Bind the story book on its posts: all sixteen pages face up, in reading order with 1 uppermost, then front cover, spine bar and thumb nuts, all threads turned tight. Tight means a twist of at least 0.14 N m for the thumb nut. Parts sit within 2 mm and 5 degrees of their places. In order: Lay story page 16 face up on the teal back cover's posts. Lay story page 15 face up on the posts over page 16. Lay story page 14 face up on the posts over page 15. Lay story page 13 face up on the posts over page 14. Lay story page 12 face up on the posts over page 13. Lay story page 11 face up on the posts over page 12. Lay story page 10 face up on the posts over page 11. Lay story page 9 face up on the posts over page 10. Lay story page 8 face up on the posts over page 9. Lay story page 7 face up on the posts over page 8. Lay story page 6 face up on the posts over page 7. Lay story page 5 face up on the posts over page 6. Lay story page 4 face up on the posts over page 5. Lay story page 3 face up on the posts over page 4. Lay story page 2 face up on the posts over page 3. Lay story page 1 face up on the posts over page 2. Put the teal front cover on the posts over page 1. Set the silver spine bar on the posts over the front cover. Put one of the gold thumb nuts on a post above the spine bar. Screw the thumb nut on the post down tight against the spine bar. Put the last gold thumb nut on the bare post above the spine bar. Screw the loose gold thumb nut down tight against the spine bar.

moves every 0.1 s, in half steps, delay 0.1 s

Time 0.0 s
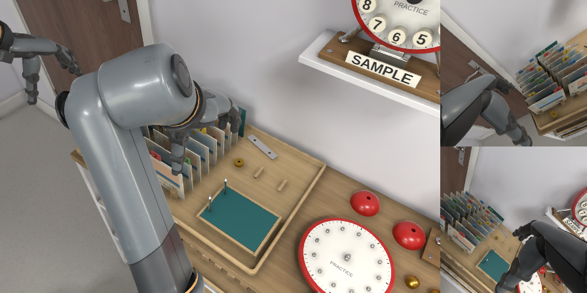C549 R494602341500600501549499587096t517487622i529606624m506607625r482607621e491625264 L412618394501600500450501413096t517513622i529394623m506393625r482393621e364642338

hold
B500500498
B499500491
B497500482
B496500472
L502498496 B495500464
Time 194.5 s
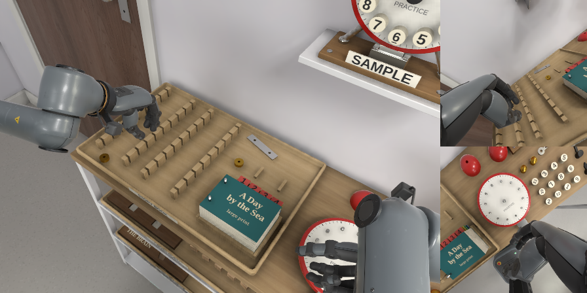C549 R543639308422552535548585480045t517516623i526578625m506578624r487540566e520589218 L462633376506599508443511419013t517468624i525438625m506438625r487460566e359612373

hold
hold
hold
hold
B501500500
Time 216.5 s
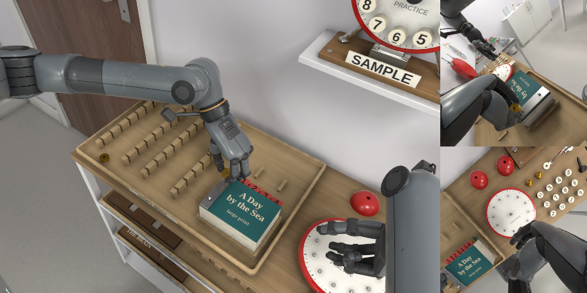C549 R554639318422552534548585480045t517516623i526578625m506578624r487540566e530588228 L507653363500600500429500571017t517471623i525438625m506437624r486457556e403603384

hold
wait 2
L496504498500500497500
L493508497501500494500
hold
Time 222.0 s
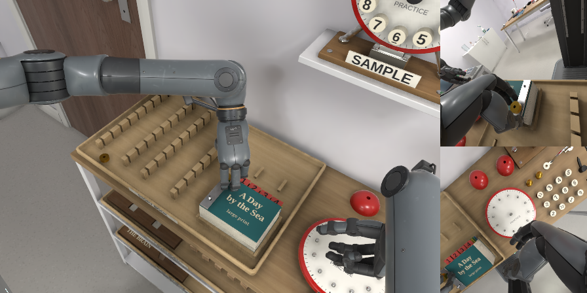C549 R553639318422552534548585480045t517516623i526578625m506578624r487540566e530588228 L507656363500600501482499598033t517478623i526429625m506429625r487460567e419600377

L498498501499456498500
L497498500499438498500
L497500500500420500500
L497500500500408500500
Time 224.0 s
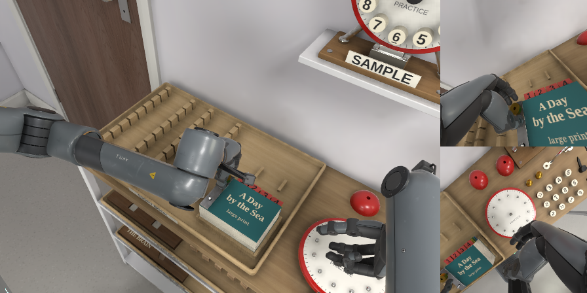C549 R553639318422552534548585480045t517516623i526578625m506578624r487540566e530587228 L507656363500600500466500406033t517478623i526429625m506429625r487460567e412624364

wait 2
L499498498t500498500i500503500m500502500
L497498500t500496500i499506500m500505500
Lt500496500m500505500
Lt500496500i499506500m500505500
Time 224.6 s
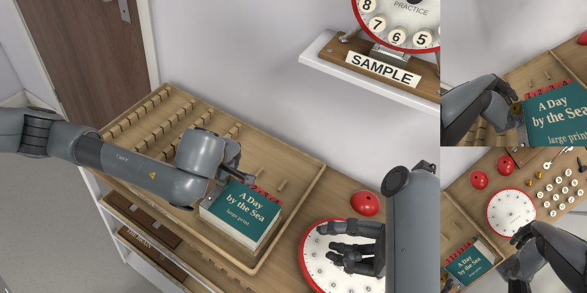C549 R553639318422552534548585480045t517516623i526578625m506578624r487540566e530587228 L507656363500600500466500406029t517476623i526431625m506430625r487460567e412624364

Lt500497500m500504500
Lt500497500i500502500m500503500
Lt500497500
Lt500497499i500505499m500501499r500500499
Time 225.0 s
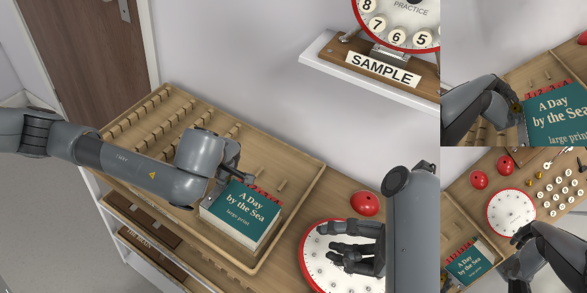C549 R553639318422552534548585480045t517516623i526578625m506578624r487540566e530587228 L507656363500600500466500406020t517473623i525435625m506436625r487460567e412624364

Lt500495499i499506499m500503499r500500497
hold
L500498500500510500500t501493498i499507498m500504499r500500497
L500498500500524500500t501491498r500500497
L500500500500542500500r500500497
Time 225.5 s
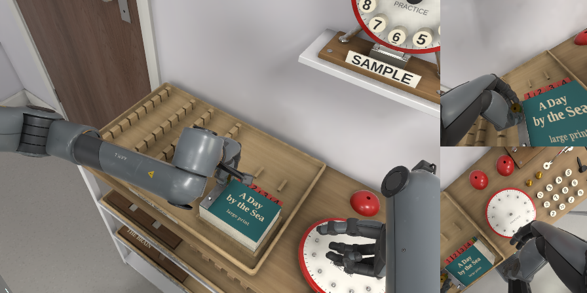C549 R554639318422552534548585480045t517516623i526578625m506578624r487540566e530587228 L507655363500600500459500409018t517472623i525437625m506438624r487460563e410624365

L498500501500558500500t501492498m500502499r500500497e459488542
L498500501500574500500r500500497
L498500501500588500500
L498500501498592501500t500491498r500499497e448464547
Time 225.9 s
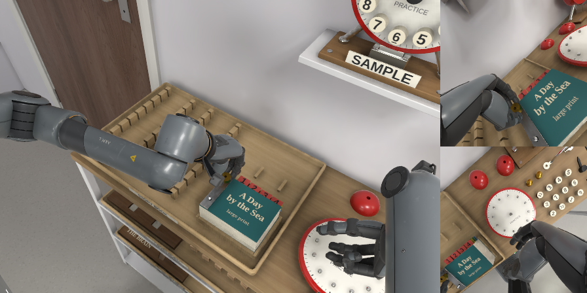C549 R553639318422552534548585480045t517516623i526578625m506578624r487540566e530588228 L507656363500600501418500443018t518472623i525437625m506438624r487459559e400620375

L498502501498594501500t500490498i499507498m500503499
L498502501497596500500
L500502503497594500500r500499499
L500502503497594500500t500492498
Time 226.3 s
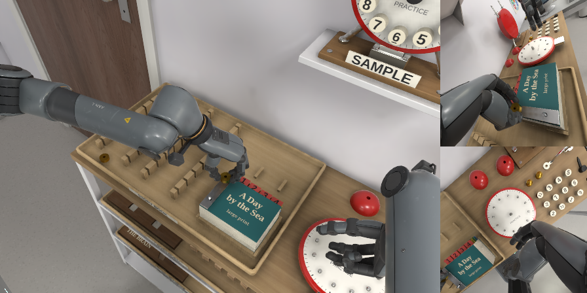C549 R553639318422552534548585480045t517516623i526578625m506578624r487540566e530587228 L506656362499600500400499503017t517471623i525437625m506438624r487459557e394613382

L500502503500594500500t500493498i499507498m500502499r500499499
L501502504500594500500i500506498
L501502504498594501500t500494499
L501500504498594501500t499493498
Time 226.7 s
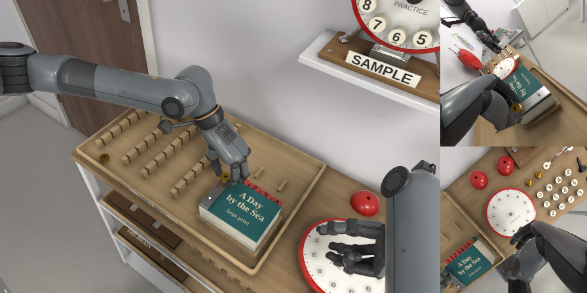C549 R553638318422552534548585480045t517516623i526578625m506578624r487540566e530587228 L506656363500600501426500567017t517471623i525437625m506438624r486457556e400602386

L501500502498594501500t500491498i499508498m500503499
L501500502500596503500t500490497
L501500502500594503500t500490497i499509498m500504499
L502500499498582501500
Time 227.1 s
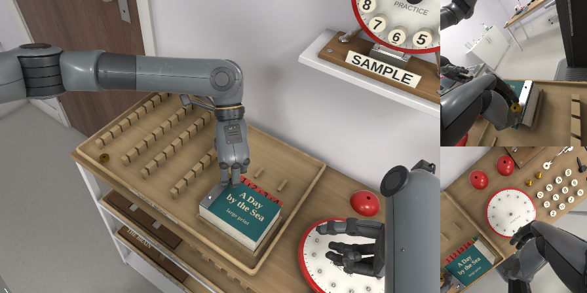C549 R553638318422552534548585480045t517516623i526578625m506578624r487540566e530587228 L507656363500600500496500600017t518470623i525436625m506438624r486457556e423597375

L502500499500568500500t499493498i499507498m500503499
L500500500501550502500t500497500i500502500m500501500
L500500500501532502500t500501500i500499500m500499500
L500500500501516502500i500498500m500498500
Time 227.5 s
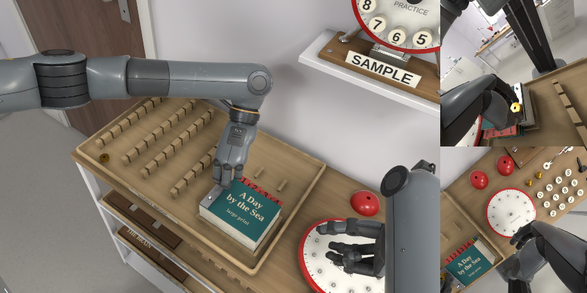C549 R553638318422552534548585480045t517516623i526578625m506578624r487540566e530587228 L507656363501600499532500595018t518471623i525436626m506438624r486457556e434593366

L500500500501504502500t500502500i500498500m500497500
L500500500501490502500t500502500i500498500m500497500
L500500500500478500500t500506500i501493499m500493500r500501502
L498500501500460500500t499505500r500501505
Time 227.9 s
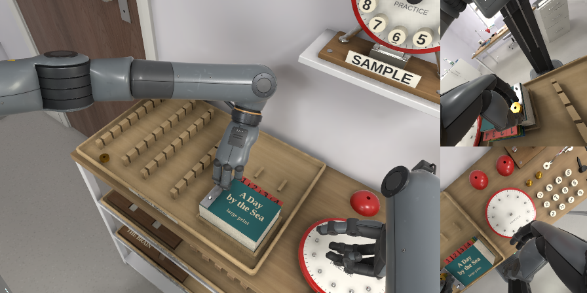C549 R554639318422552534548585480045t517516623i526578625m506578624r487540566e530587228 L507656363500600500531500595023t518474623i525433626m506435624r486457556e436592364

L498500501500442500500t499503500i500496499m500495500r500502508e434522560
L498500501500424500500i500499500r500502506
L497502500500412500500r500501505
L497500500500406500500r500500503
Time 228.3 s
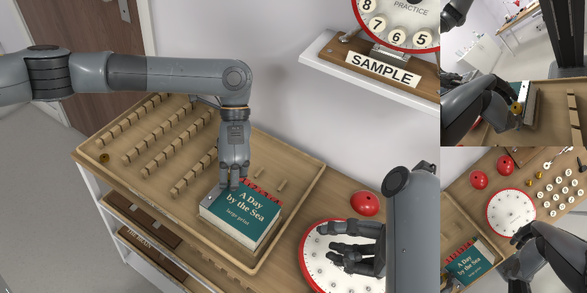C549 R554639318422552534548585480045t517516623i526578625m506578624r487540566e530588228 L507656363499600501483499599033t517478623i526428625m506429624r487460564e423597376

L497500500500406497500e407516545
L499500498500406497500
L499500498499406498500r500500501
L499500498499406498500
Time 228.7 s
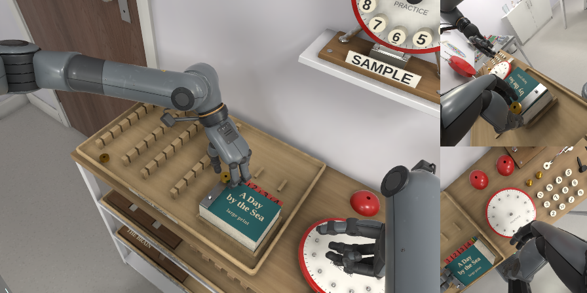C549 R553639318422552534548585480045t517516623i526578625m506578624r487540566e530588228 L506656363499600500417499556033t517478623i526428625m506429624r487460566e400601386

L500500497502406499500
L500500497502406499500
L502500499500406497500
L502500499502404499500
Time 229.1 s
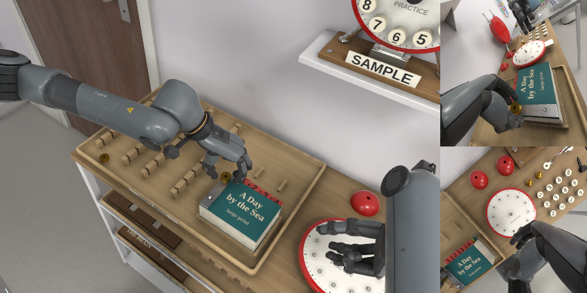C549 R553638318422552534548585480045t517516623i526578625m506578624r487540566e530588228 L506656363500600499401499489033t517478623i526428625m506429624r487460567e394610384

L502500499503404500500
L502498499503406500500
L500500500503406500500t500498500i500503500m500502500
L500500500503418500500t500496500i500505500m500504500
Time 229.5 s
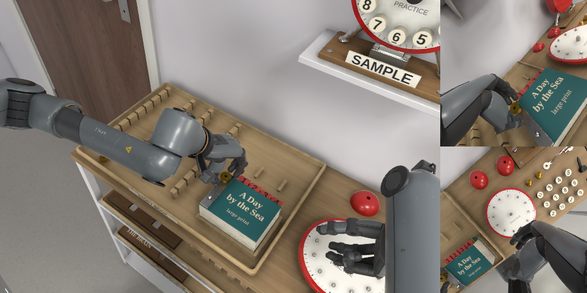C549 R553639318422552534548585480045t517516623i526578625m506578624r487540566e530588228 L506656363500600499426499433033t517478623i526428625m506429624r487460567e400617377

L500500500503432500500i500505500m500504500
L500500500501450502500t500496500i500505500m500504500
L500500500501468502500t500497500i500505500m500504500
L500500500501486502500t500497500m500504500
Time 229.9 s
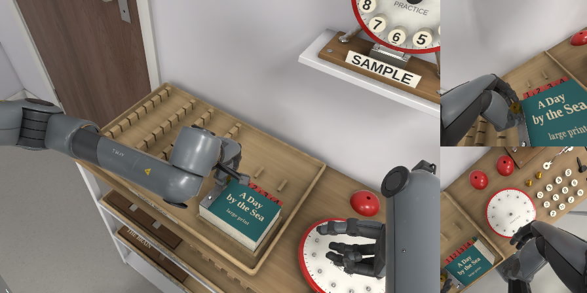C549 R554639318422552534548585480045t517516623i526578625m506578624r487540566e530588228 L507656363500600499463500407023t517473623i525434625m506433624r487460567e410622367

L500500500501496502500t500497500i500501500m500500501
Li500502499m500501499
Lt501494498i500505498m500503498r500500498
L497500500500502500500t501489497i499508498m500506497r500500497
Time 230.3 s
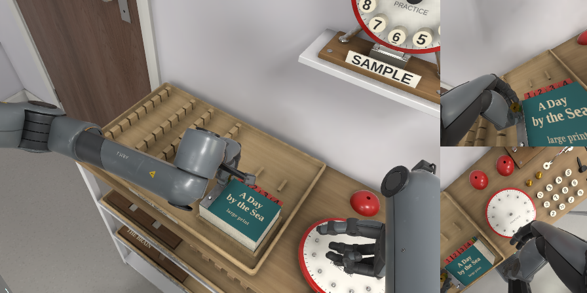C549 R553639318422552534548585480045t517516623i526578625m506578624r487540566e530588228 L507656363500600500467500406020t517471623i525435625m506434625r487460567e412622366

L498498501500510500500t501489497m500506498e491494514
L498498501500524500500t501489497i499508498m500507498r500500497e484490522
L498498501500540500500t501488497i499508498r500500497
L498498501500556500500t501487496i499509497
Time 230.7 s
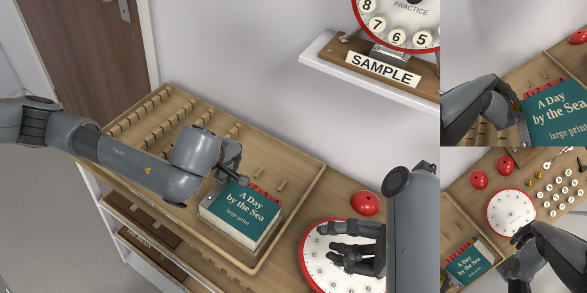C549 R554639318422552534548585480045t517516623i526578625m506578624r487540566e530588228 L507656363500600500455500411017t517470623i525437625m506436624r487460563e410621368

L498500501500576500500r500500497
L498500501499588498500i499508498e442472549
L498500501497594500500t500486496r500500497
L498500501498594501500
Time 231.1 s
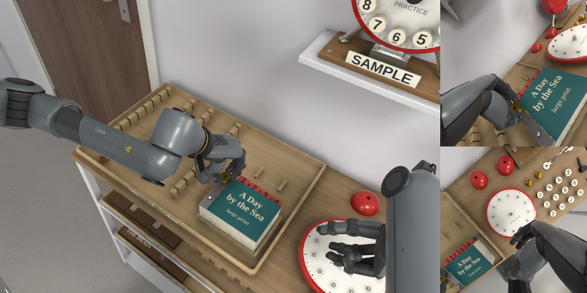C549 R553638318422552534548585480045t517516623i526578625m506578624r487540566e530588228 L506656363500600500413500450017t517470623i525437625m506437624r487460560e400617377

L498500501500594500500
L500502503497594500500t501487496r500499499
L500502503497596500500
L500502503498594501500t501488497
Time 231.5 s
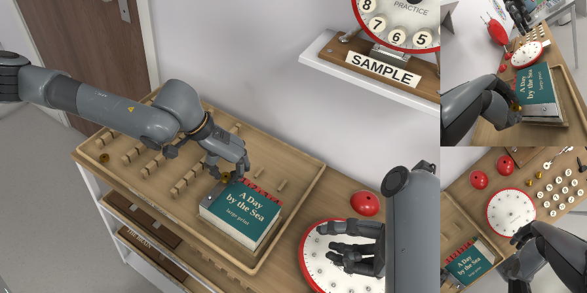C549 R553638318422552534548585480045t517516623i526578625m506578624r487540566e530588228 L506656363500600500404500528017t517470623i525437625m506437624r487459558e395604386

L501502502498594501500r500499499
L501500502498596501500
L501500502498596501500i499507498m500505499r500499499
L501500502498594501500t500489497m500504499
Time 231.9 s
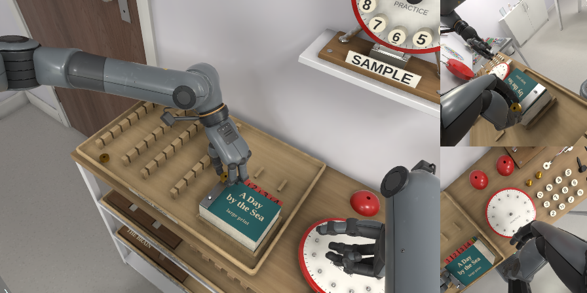C549 R553638318422552534548585480045t517516623i526578625m506578624r487540566e530588228 L506656363500600501439499579017t517470623i525437625m506437624r487458557e404599386

L503500500498594501500
L503500500498594501500
L503500500498582501500t500490497i500506498
L502500499500568500500t500493498i500505499m500503499
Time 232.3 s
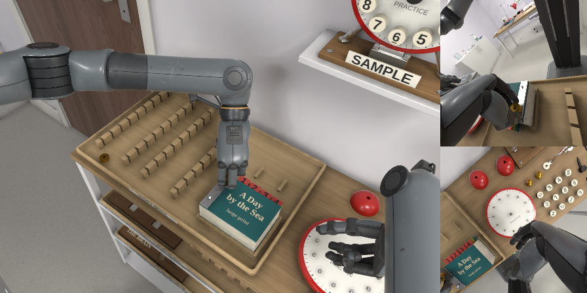C549 R553638318422552534548585480045t517516623i526578625m506578624r487540566e530588228 L507656363500600499510500600017t517470623i525437625m506437624r486458556e428594372

L502500499500550500500t500498500i500502500m500501500
L502500499501532502500t500501500i500499500m500499500
L500500497501516502500m500499500
Lt499502500i500498500m500498500
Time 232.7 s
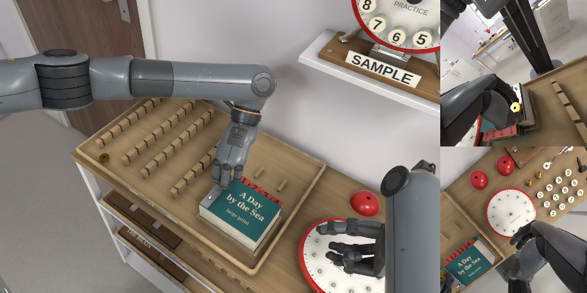C549 R553639318422552534548585480045t517516623i526578625m506578624r487540566e530588228 L507656363500600500535500594020t518472623i525435625m506436624r486458556e436592364

L500500500500490500500t499502500i500498500m500497500
L500500500500476500500t499505500i501493500m500494500r500501502
L498500501500460500500t499506500m500494500r500501505e457512546
L498500501500444500500t500504500r500501505
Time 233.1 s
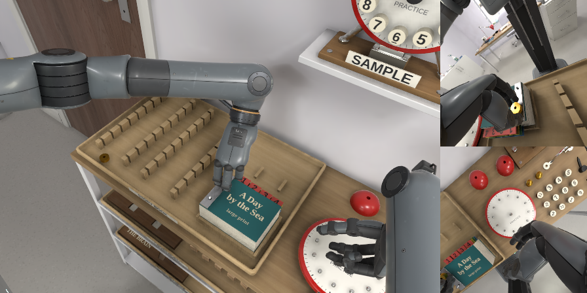C549 R554639318422552534548585480045t517516623i526578625m506578624r487540566e530588228 L507656363500600500519500598030t517477623i526430625m506430624r487458558e431593369

L498502501500424500500r500501506
L497502500500412500500r500501505e404522565
L497500500500408500500r500501504
L497500500500406497500r500500503
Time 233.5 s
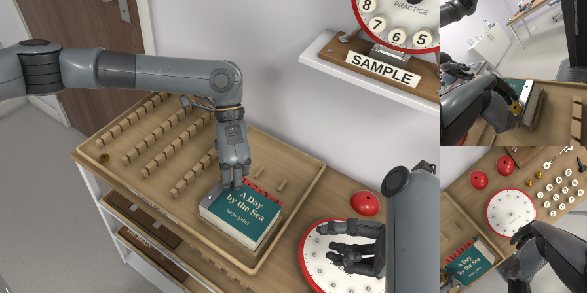C549 R553639318422552534548585480045t517516623i526578625m506578624r487540566e530588228 L507656363499600501466499594034t517478623i526428625m506428625r487460565e417597379

L499500498500406497500
L499500498499408498500
L499498498499410498500
L499500498500410497500
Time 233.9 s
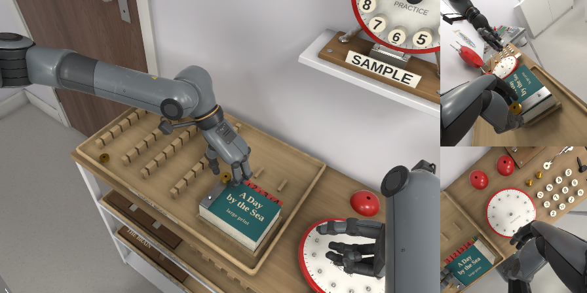C549 R553639318422552534548585480045t517516623i526578625m506578624r487540566e530588228 L506656363499600500409499542034t517478623i526428625m506428625r487459567e397599388

L502500499502410499500
L502500499502408499500
L502498499502406499500
L503498500502404499500
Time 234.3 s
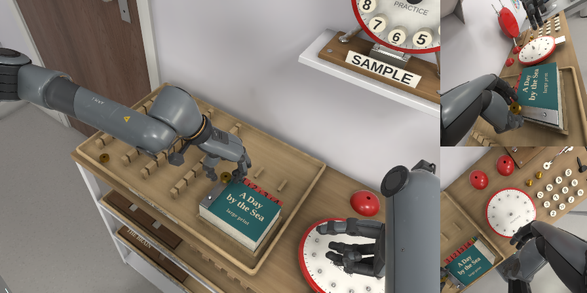C549 R553639318422552534548585480045t517516623i526578625m506578624r487540566e530588228 L506656363499600500401499484034t517478623i526428625m506428625r487459567e395606385

L503498500502404499500
L502500499502406499500t500499500i500503500m500502500
L500500500501416502500t500495500i499506500m500505500
L500500500501428502500i499506500e554516459
